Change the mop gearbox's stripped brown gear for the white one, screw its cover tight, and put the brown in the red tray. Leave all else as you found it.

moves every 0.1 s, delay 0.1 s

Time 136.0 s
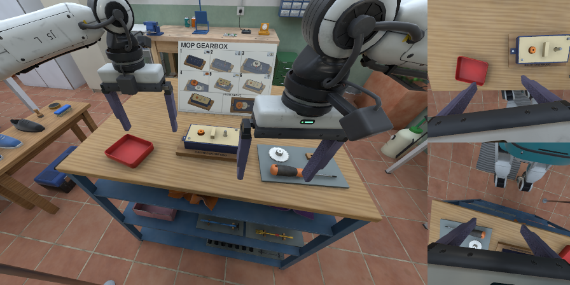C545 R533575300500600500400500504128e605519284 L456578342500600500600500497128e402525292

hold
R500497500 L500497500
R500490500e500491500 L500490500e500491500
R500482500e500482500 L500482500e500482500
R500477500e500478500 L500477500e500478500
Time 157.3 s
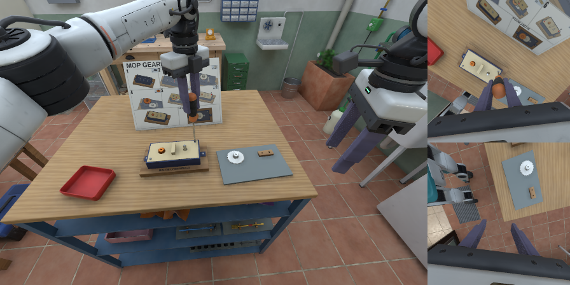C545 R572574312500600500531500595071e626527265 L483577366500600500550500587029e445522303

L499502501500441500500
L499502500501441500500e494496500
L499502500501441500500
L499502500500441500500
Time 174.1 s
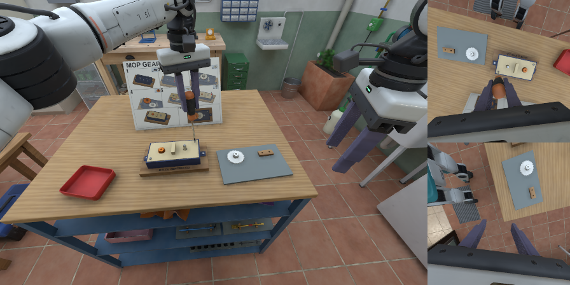C545 R572574312500600500531500595071e626527265 L482575364501600500423500437029e442519302

L501502500500441500500
L501502500500441500500
L501502501500441500500
L501502501500445500500
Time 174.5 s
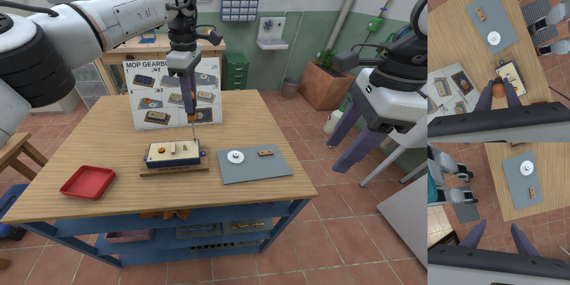C545 R572574312500600500531500595071e626527265 L483575364500600500501500400029e443519302

L501503501500466500500
L500503500500488500500
L500503500
hold
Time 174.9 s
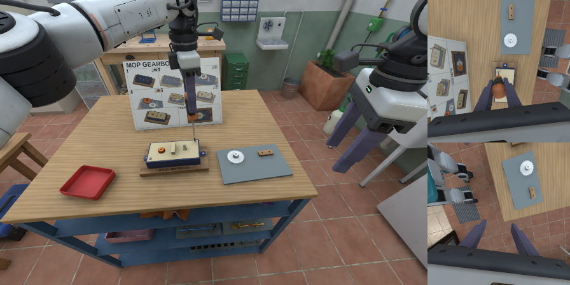C545 R572574312500600500531500595071e626527265 L483575364500600500530500405029e443518302

L500502501
L500500500
L500498500500504500500
L500498500500524500500
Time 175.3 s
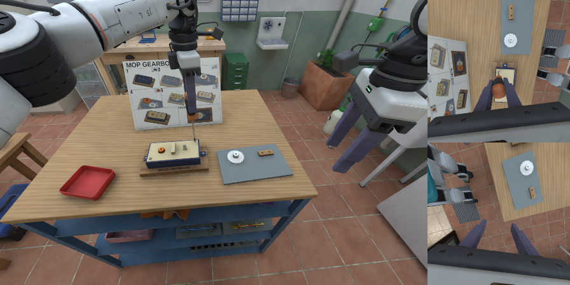C545 R572574312500600500531500595071e626527265 L483575364500600500528500404029e443518301

L499498500500546500500
L499500500500556500500
L499500500500558500500
L499500500500558500500
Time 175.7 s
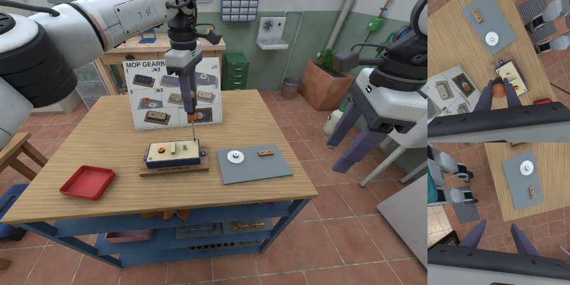C545 R572574312500600500531500595071e626527265 L483574364500600500451500413029e443519302

L499500500500558500500
L499500500500558500500
L499500501501557500500
L499499502501557500500
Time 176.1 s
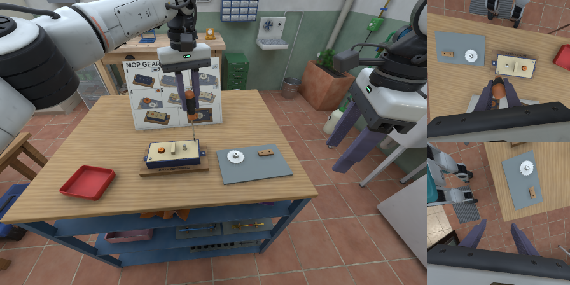C545 R572574312500600500531500595071e626527265 L482574364500600500402500482029e443520302

L499499502500558500500
L500500501500558500500
L500500501500558500500
L500500501500558500500
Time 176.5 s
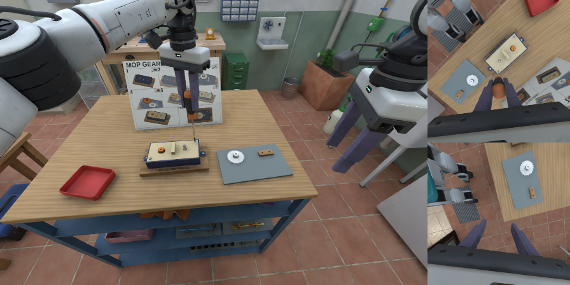C545 R572574312500600500531500595071e626527265 L482574365500600500417500556029e443520302

L501500501500558500500
L501500501500558500500
L501500501500558500500
L501500501500558500500
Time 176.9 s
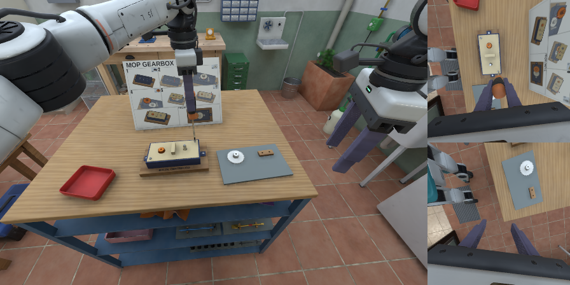C545 R572574312500600500531500595071e626527265 L482574366500600500503500600029e445521302

L502500500500558500500
L502500500501558500500
L501500500500558500500
L501500500500557500500
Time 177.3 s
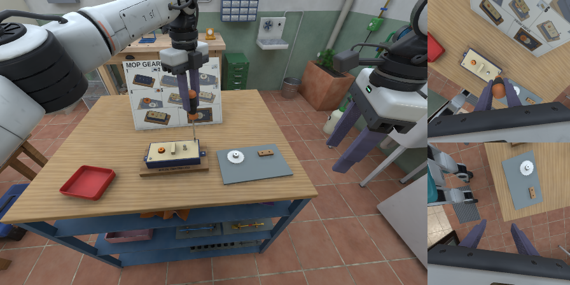C545 R572574312500600500531500595071e626527265 L483574366500600500580500561029e446521302

L501500499500554500500
L501502500500534500500
L500504500500507500500
L500504501500479500500
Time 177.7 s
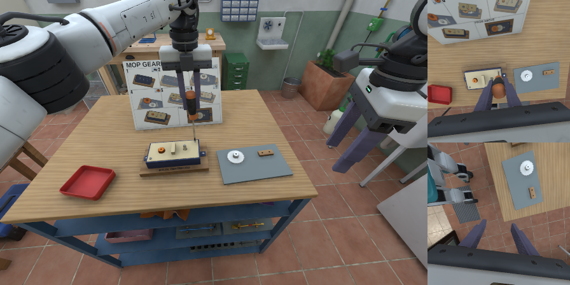C545 R572574312500600500531500595071e626527265 L483575365500600500599500516029e445522302

L500502501500458499500
L499502501500448500500
L499502501500446500500
L499502501501446500500e495497500
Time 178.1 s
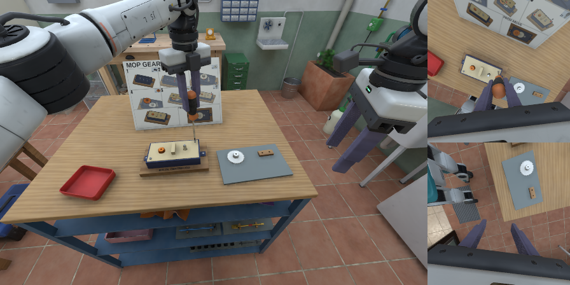C545 R572574312500600500531500595071e626527265 L483575365500600500565501576029e446521302

L499502501501446500500
L499503501500446499500
L499503501500446499500
L499503501500446500500
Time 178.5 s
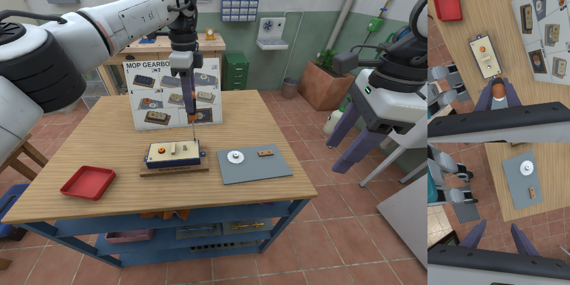C545 R572574312500600500531500595071e626527265 L482575365500600500489500599029e444521302

L499503501501447500500
L499503500501447500500
L499503500500446500500
L500503501500446500500
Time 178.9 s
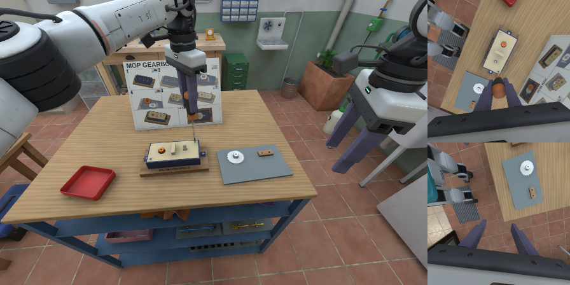C545 R572574312500600500531500595071e626527265 L482575365500600500427500569029e443521302

L500503500500446501500
L500503500500446501500
L500503500500446500500
L500503500500446500500
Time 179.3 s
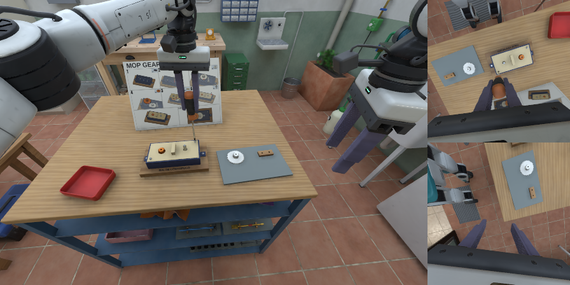C545 R572574312500600500531500595071e626527265 L482575365500600500401500484029e443520302

L500503499500447501500
L501503500500447501500
L500503500500446500500
L500503500500446500500e500496499
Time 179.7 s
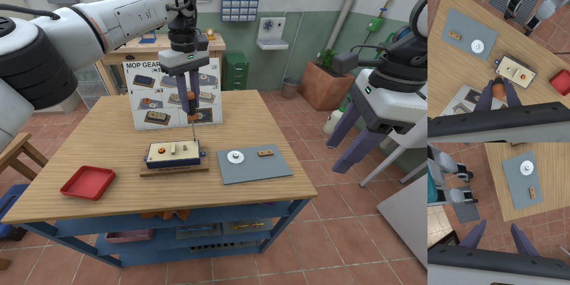C545 R572574312500600500531500595071e626527265 L483575364500600500443500418029e442519302

L501503500500450500500
L501503500500469500500
L500503501499489500500
hold
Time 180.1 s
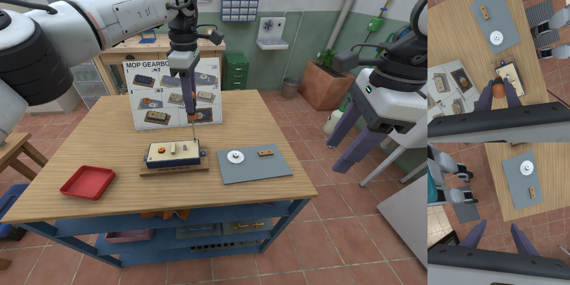C545 R572574312500600500531500595071e626527265 L483575365500600500487500401029e443518302

L500503500
L500501499
L500496500
L500488500
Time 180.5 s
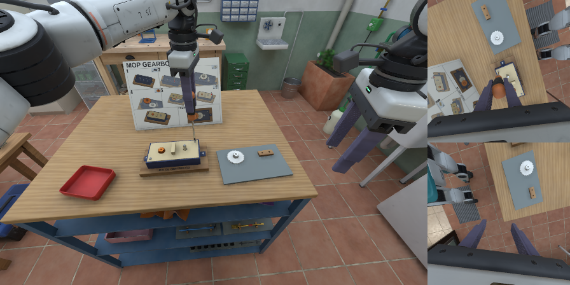C545 R572574312500600500531500595071e626527265 L483574364500600500487500401029e443518301

L499478499
L496474497501504500500
L492482495500522500500
L488491494500542500500
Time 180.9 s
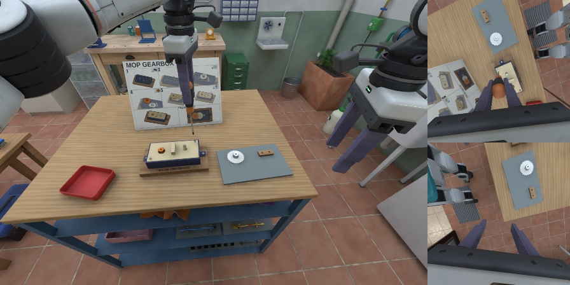C545 R572574312500600500531500595071e626527265 L481565363500600500473500404029e443514300

L485497493500550500500
L483499492500551500500
L483500491500552500500
L484500491500552500500
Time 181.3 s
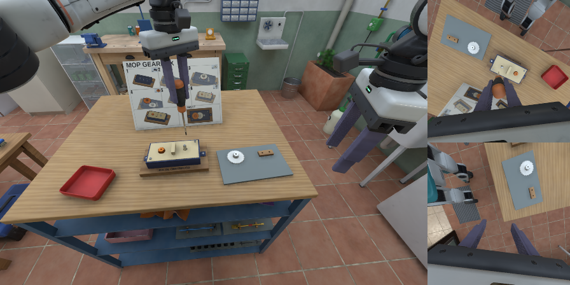C545 R572574312500600500531500595071e626527265 L474564360500600500413500451029e432513299

L483500491499552500500
L483500490499552500500
L483500491500551500500
L483500491500551500500
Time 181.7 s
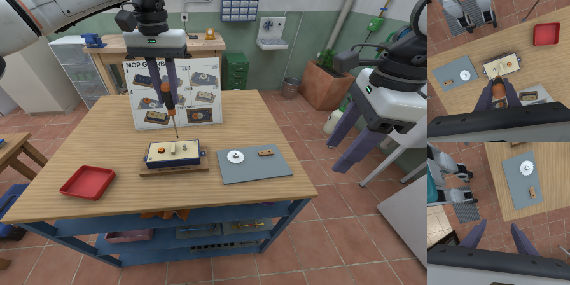C545 R572574312500600500531500595071e626527265 L467564356500600500404500528029e422514298

L484500490499552500500
L484500491499552500500
L483500491500552500500
L483500491500552500500
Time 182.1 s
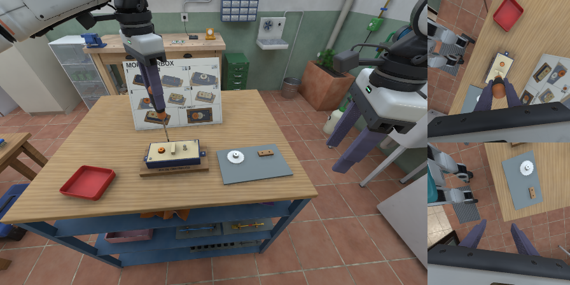C545 R572574312500600500531500595071e626527264 L459565352500600500453500588029e413516295

L483499491500552500500e482502493
L483499491499552500500e483501492
L483500491499551500500
L484500491500551500500
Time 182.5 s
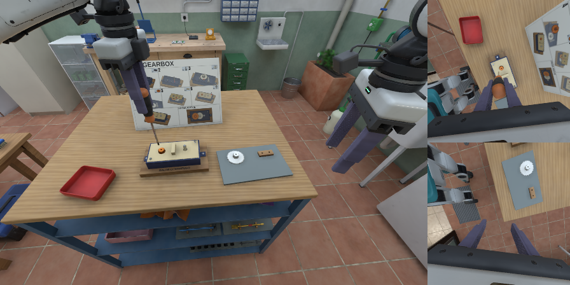C545 R572574312500600500531500595071e626527265 L451565348500600500530500595029e405518292

L485501491500552500500e485497490
L486503492500549500500e487496491
L490509495500532500500
R500500500 L494516497499514501500
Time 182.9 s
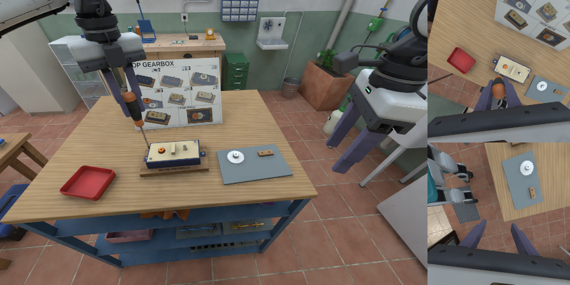C545 R572574312500600500531500595071e626527265 L446567344501600500583499556029e399518289

L498512499
hold
hold
hold
L499508500
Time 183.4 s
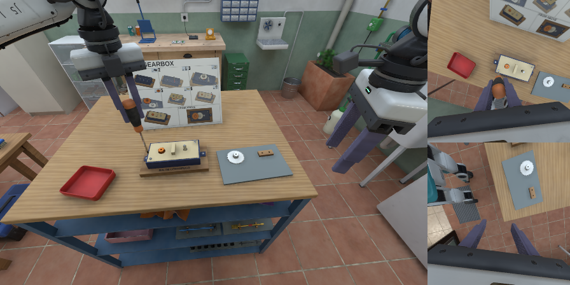C545 R572574312500600500531500595071e626527265 L445570344500600499585501553029e398520289

L499515500
L499514500
L500509500501500499500
L500506500
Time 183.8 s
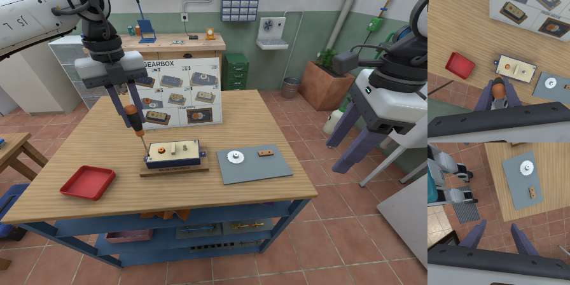C545 R572574312500600500531500595071e626527264 L445575344500600500585500553029e397522288

L500504500
L500504500
L500504500
hold
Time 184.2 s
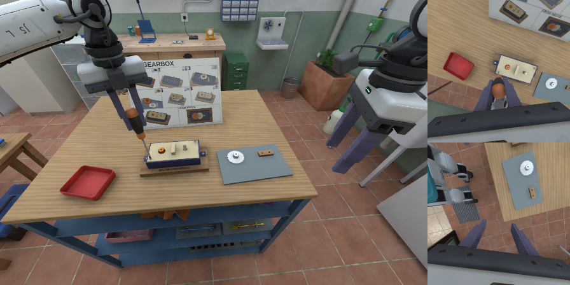C545 R572574312500600500531500595071e626527265 L445577344500600500585500553029e396523288

hold
L499503501500477500500
L499503501500453500500
L499503500500444500500e499496498
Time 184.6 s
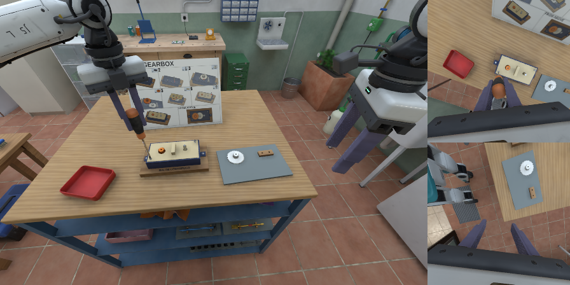C545 R572574312500600500531500595071e626527265 L445577344500600500570500572029e396523288

L499503500500443500500
L499503500500443500500
L499503500500444500500
L499502499500444500500
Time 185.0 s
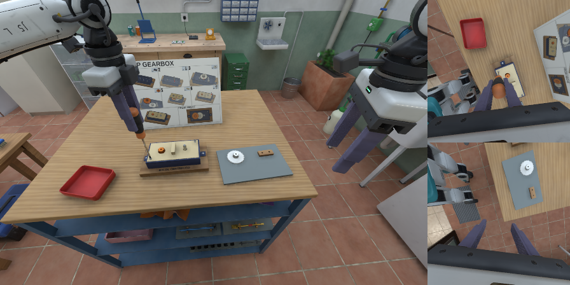C545 R572574312500600500531500595071e626527265 L444577344500600500491500600029e396521288

L499502499500444500500e498494497
L500502499500444500500
L500502499500443500500
L500502499500443500500
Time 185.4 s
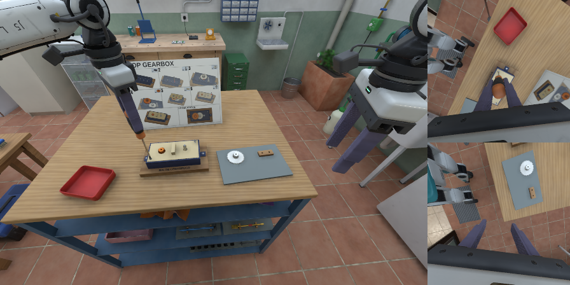C545 R572574312500600500531500595071e626527265 L444577343500600500419500558029e396519287

L500502500500444500500
L501502500500444500500
L501502500500444500500
L501502500500444500500e501492498
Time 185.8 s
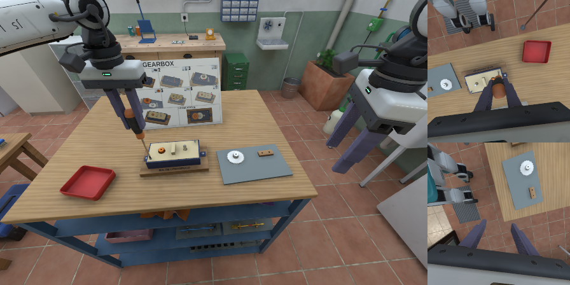C545 R572574312500600500531500595071e626527265 L444577343500600500403500477029e396518286

L501502500500443500500
L501502500500443500500
L501502501500444500500
L501502501500444500500
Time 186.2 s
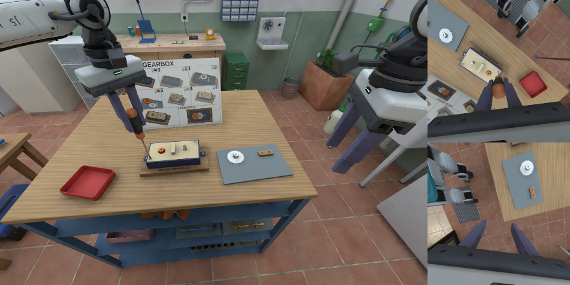C545 R572574312500600500531500595071e626527265 L445577343500600500454500411029e396515286

L501502501500447500500
L500502501500467500500
hold
hold
